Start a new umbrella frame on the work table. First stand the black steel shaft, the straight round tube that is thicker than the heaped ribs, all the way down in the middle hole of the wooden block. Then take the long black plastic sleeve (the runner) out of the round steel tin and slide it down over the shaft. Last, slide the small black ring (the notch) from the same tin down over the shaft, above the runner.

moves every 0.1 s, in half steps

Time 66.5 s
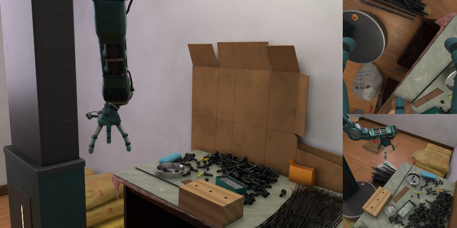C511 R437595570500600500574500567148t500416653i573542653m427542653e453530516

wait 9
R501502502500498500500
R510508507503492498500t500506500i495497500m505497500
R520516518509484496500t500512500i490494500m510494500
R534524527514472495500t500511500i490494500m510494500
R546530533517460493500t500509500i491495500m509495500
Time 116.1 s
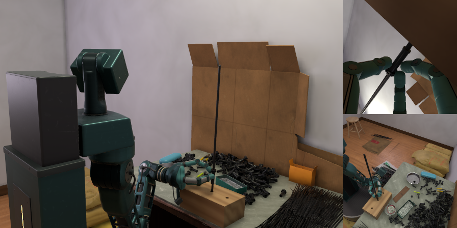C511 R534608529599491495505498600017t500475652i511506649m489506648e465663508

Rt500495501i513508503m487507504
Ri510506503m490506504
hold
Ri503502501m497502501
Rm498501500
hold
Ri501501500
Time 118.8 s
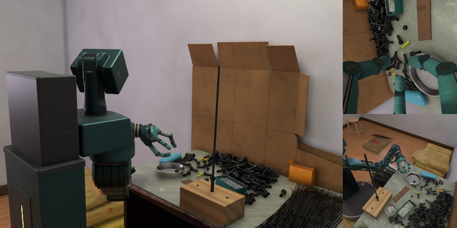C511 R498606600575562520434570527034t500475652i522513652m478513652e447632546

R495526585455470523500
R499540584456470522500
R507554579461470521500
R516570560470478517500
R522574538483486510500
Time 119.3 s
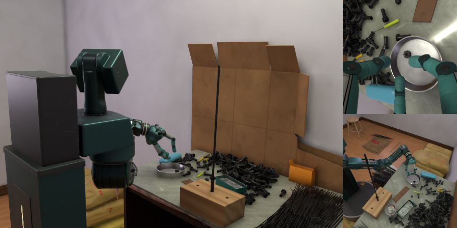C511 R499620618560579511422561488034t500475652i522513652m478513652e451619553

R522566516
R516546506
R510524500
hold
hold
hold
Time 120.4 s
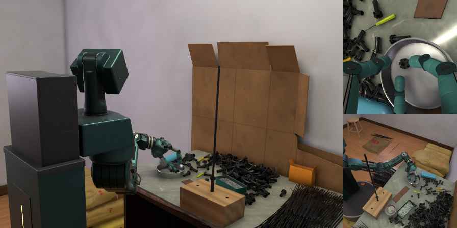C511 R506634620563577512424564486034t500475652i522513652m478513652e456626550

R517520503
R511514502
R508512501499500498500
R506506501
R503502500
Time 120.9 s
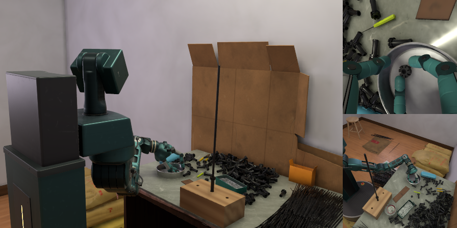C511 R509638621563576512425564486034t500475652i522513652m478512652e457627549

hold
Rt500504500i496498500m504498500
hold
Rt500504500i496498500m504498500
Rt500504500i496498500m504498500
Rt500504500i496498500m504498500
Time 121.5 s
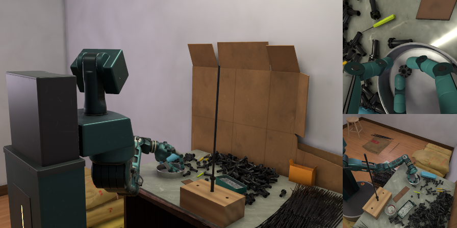C511 R509638621563577512425564486025t500480652i518510653m482510653e457627549

Rt500501500i498499499m502499499
Rt500503498i494496496m506496496
Rt500505497i490494494m510494494
Rt500506497i490494495m510494495
hold
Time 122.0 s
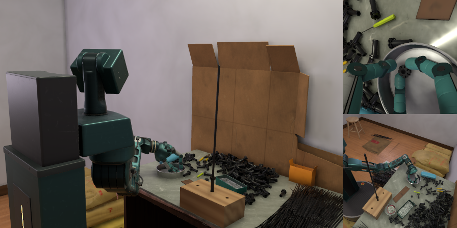C511 R509638621563577512425564486018t500486650i516509652m484509652e457627549

Rt500501499
hold
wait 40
R494492499
R489480498
R480466497
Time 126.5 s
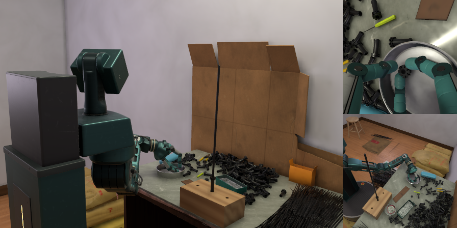C511 R508636620563577512425564486017t500487649i516509652m484509652e457627549

R477460495
R478460496
R482466496
R489480498
hold
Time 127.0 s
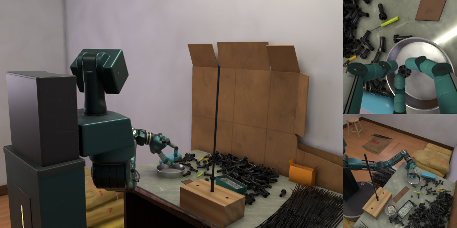C511 R503628619563577512425564486017t500487649i516509652m484509652e454624551

hold
hold
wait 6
R489488485
R476474470
R459460453500502500500
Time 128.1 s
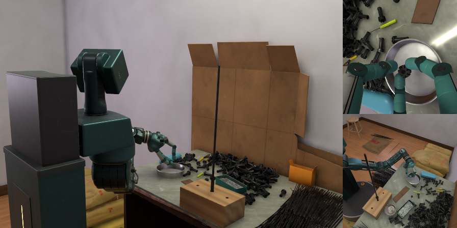C511 R500624616563577512425564486017t500487649i516509652m484509652e453625550

R448454439
R437458422
R433470413500500500500
R428488407498500501500
R428506407500498503500
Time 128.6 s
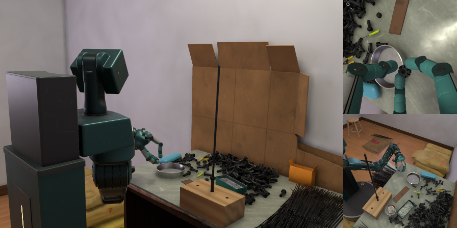C511 R483617594563577512424564486017t500487649i516509652m484509652e443633544

R433530410498498504500
R440550420497498502500
R458566444
R478572469498500501500
R492560489
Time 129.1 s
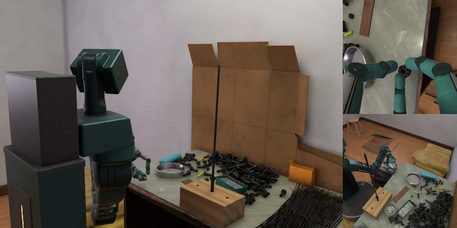C511 R472631579561578513424563485017t500487649i516509652m484509652e436647530

R498544497
R500522500
hold
hold
R500500500
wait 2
R500504500
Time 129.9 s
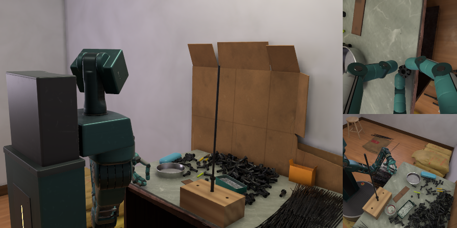C511 R472635579561578513423562485017t500487649i516509652m484509652e437650527

R500510500500498503500
R500514500
R500514500
R500512500
R500510500501500502500
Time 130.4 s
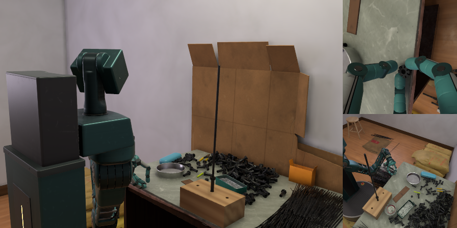C511 R472638579560579513423561484017t500487649i516509652m484509652e438651526

hold
R500502500
Rt500499501i492495496m508496496
Rt500493503i498499499m502499499
Rt500489503i504503500m495503500
Rt500489503i506504501m494504501
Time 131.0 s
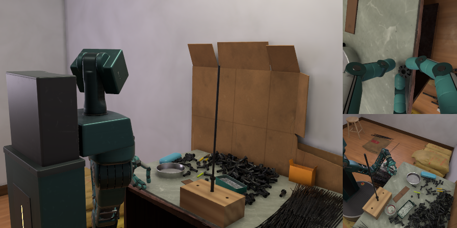C511 R472639579559579514422561484023t500481651i518510652m482510652e438652525

Ri506504501m494504501
Rm497502501
Ri502501500
Rm498501501
hold
Rm497502501
hold
R500502500505500504500
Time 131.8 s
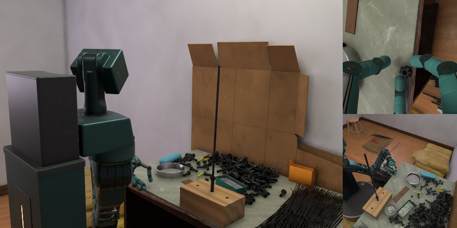C511 R472639579559579514422561484035t500474653i523513652m478513652e438652525

R499504498515500507500
R498506494524500510500m497502501
R497506492530500511500
R497506492534500513500m496502501
R495506494534500513500
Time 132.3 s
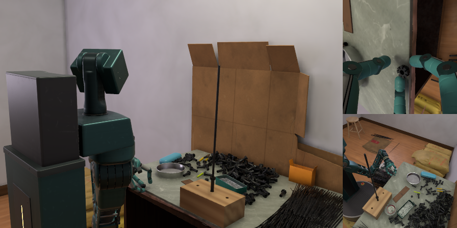C511 R471640579552579531417556497036t500474653i523513652m477513653e439655520

R497506492532502514500
R497506492531502512500m499500500
R498508494531502512500m502499500
R498508494534500513500
R498508494531500512500
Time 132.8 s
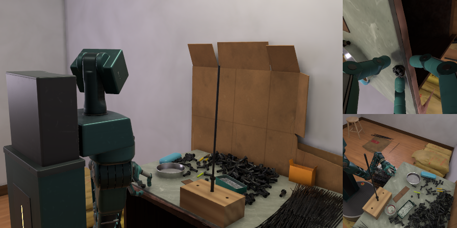C511 R470642577544573553411544513037t500474653i523513652m476514653e442661512

R498508494525500511500
R498506497517500507500
hold
hold
hold
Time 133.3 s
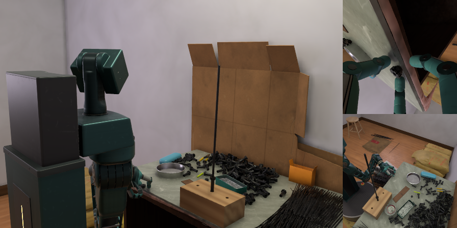C511 R469643577540567563409537518036t500474653i523513652m477513653e444663506

R499498498
R496498498
hold
R497500500
Rt500504500i498499500m503498500
Rt500506500i493496500m505497500
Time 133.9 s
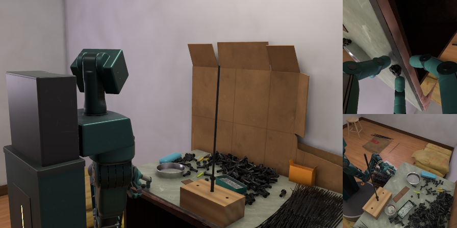C511 R469643577540567562409537518035t500475653i523513652m477513653e443663507

Ri492495500m505497499
Rt500506500i496497500m505497500
Rt500501499m502499499
Rt500504498i496498498m506497498
Rt500507497i492495496m510494495
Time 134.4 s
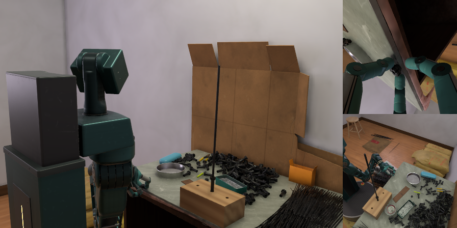C511 R469643577540567562409537518022t500481652i516509652m482510653e443663507

Rt500509496i490494495m511493494
Ri493496496
Rt500509496
hold
Ri499500500
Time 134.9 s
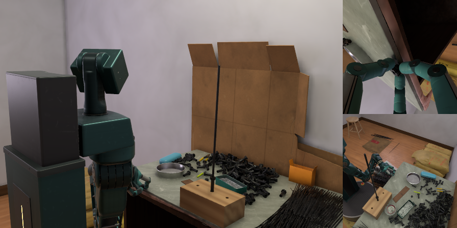C511 R469643577540567562409537518014t500482652i507504647m483510652e443663507

hold
R500498500
R499490498
R498482497
R496476495
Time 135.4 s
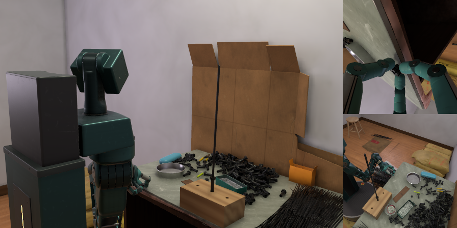C511 R469641576540567563409537518014t500482652i507504648m484510652e443663508

R495474496
R496482498
hold
hold
R508480494502506499500
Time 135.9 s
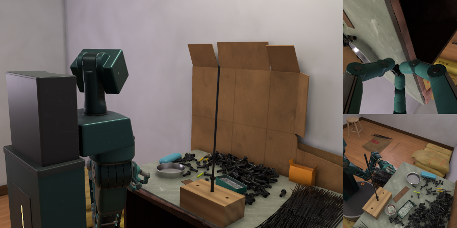C511 R468637576540567562409537518014t500482652i507504648m484510652e441661511

R515458489504512499500
R524430482509518499500
R532410477510522497500t500508497i499499499m510494496
R538394470510526497500
R540386466512528499500
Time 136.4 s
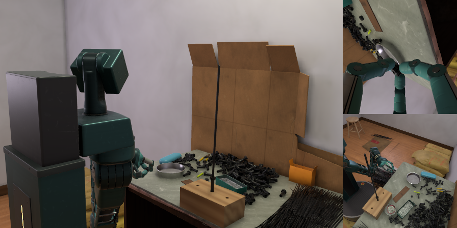C511 R475618571551562560414537535014t500482652i507504647m483510652e437652525

R542380465512530499500
R542380462513530498500
R542382462513530498500
R542382460512528499500
R542380460512528499500
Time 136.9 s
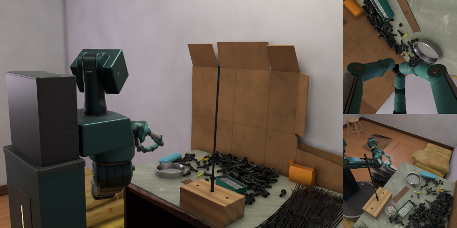C511 R486587561565556551426531560013t500482652i507504647m483510652e434626547

R542382460513528501500
R541382458512526499500
R542382455512524499500
R542382455512524499500
R542384455512524499500
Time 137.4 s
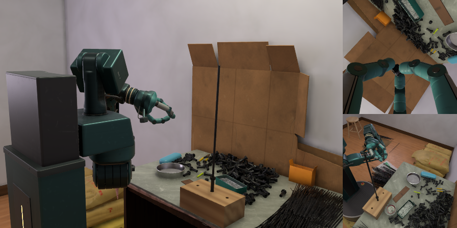C511 R497556549576552540442524578013t500482652i507504647m483510652e440593559

R543384454510524497500
R544384451510522497500
R544384451510522497500
R545388450510520497500
R548390451510520497500
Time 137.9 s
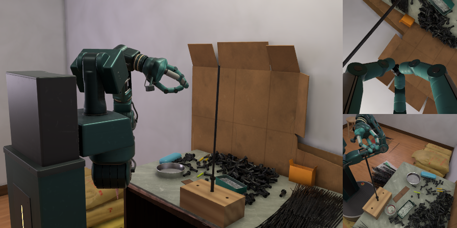C511 R509526536583548528460517590013t500482652i507504647m483510652e454563558

R554392451512520496500
R564398452511520495500
R571414454511518495500
R572450470506514495500
R567484487505508496500
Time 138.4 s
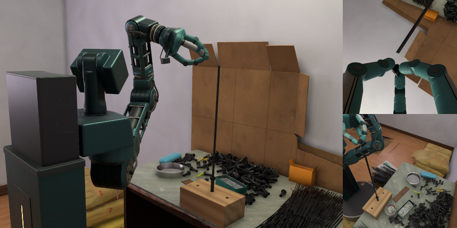C511 R526502524588544517476510597013t500482652i507504647m483510652e475543547

R551510503
R535518507m510493495
R518512504
hold
hold
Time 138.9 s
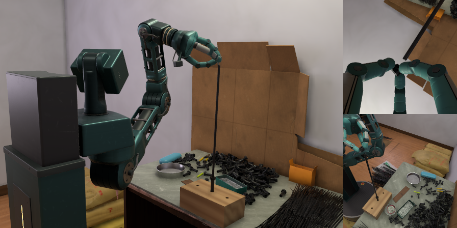C511 R534505525589543517477509597013t500482652i507504647m483510652e484546546

hold
R497506500498504494500
R499512498498506487500
R499514498498506484500
R499512498498504487500
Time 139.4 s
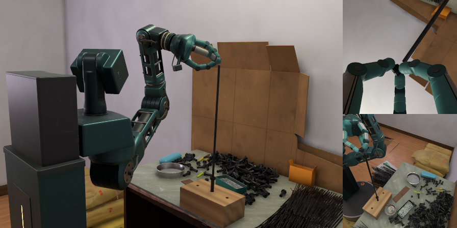C511 R534506525592536514481511597013t500482652i507504647m483510652e483551549

R498510497499504491500m510493495
R498508497500504493500m510493495
Rm510493495
Rm510493495
R502500499499500498500m510493495
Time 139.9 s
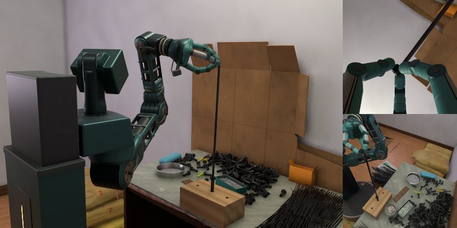C511 R534508524594531512484513598013t500482652i507504647m483510652e482556551

Rm510493495
R500500500500500500500m510493495
Rm510493495
R501500502m510493495
R504500502m510493495
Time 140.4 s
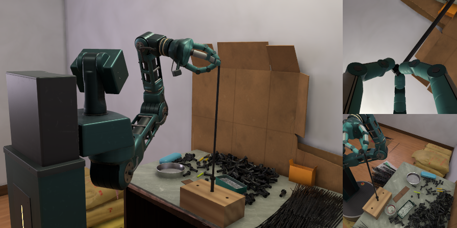C511 R534508524594531512484513598013t500482652i507504647m483510652e482556551

R504502502501500502500m510493494
R501504502m510493494
R501502502m510493495
R504502505m509493495
R504500505m509493495
